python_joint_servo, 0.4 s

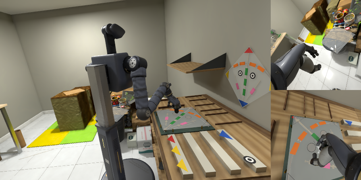R joints -18 12 10 131 -4 -99 78, 342 -338 928, 13 29 -95, 21 -94 -26, 18, tips 17 23 107, 17 69 107, 6 44 74, -10 40 66, -21 39 60. L joints 69 77 -83 122 53 -108 134, 400 439 1064, 0 0 -100, 0 -100 0, 33, tips 15 -23 125, 24 -71 126, 6 -71 125, -10 -40 66, -21 -39 59. Torso joints 842. Base. Camera -640 -823 1427, 71 65 -27, 65 -76 -11
right.servo_j([-0.316, 0.212, 0.168, 2.285, -0.076, -1.735, 1.356])
right.gripper.move(0.018)
right.move_thumb(0.017, 0.023, 0.107)
right.move_index(0.017, 0.069, 0.107)
right.move_middle(0.006, 0.044, 0.074)
right.move_ring(-0.010, 0.040, 0.066)
right.move_little(-0.021, 0.039, 0.060)
left.servo_j([1.205, 1.341, -1.452, 2.137, 0.919, -1.883, 2.344])
left.gripper.move(0.033)
left.move_thumb(0.015, -0.023, 0.125)
left.move_index(0.024, -0.071, 0.126)
left.move_middle(0.006, -0.071, 0.125)
left.move_ring(-0.010, -0.040, 0.066)
left.move_little(-0.021, -0.039, 0.059)
torso.move(0.842)
base.move(0.000, 0.000, 0.000)

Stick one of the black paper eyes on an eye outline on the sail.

right.servo_j([-0.368, 0.226, 0.341, 2.266, 0.315, -1.618, 1.359])
right.move_index(0.016, 0.070, 0.108)
left.servo_j([1.203, 1.340, -1.454, 2.135, 0.917, -1.879, 2.344])
left.move_index(0.024, -0.070, 0.126)
left.move_middle(0.006, -0.070, 0.125)
torso.move(0.843)
